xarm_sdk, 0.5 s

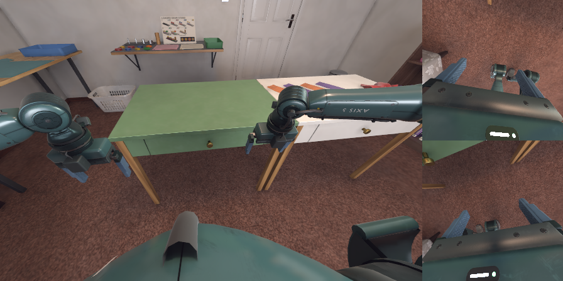R 425 -252 184, 20 -2 -98, -8 -100 0, 110. L 383 256 200, 0 -1 -100, 0 -100 1, 110. Base. Head -9 43. Camera 111 -12 551, 72 -11 -68, -15 -99 0
right.set_servo_cartesian([425.5, -251.6, 183.6, 179.7, -11.4, -4.7])
right.set_gripper_position(849)
left.set_servo_cartesian([383.3, 256.1, 200.2, 179.6, -0.2, 0.1])
left.set_gripper_position(848)
base.move(0.0, 0.0, 0.0)
head.move(-8.5, 43.1)

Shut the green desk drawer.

right.set_servo_cartesian([419.2, -256.2, 188.7, 179.7, -9.9, -4.8])
right.set_gripper_position(850)
left.set_servo_cartesian([383.3, 256.1, 200.2, 179.7, -0.3, 0.1])
base.move(0.2, 0.0, 0.0)
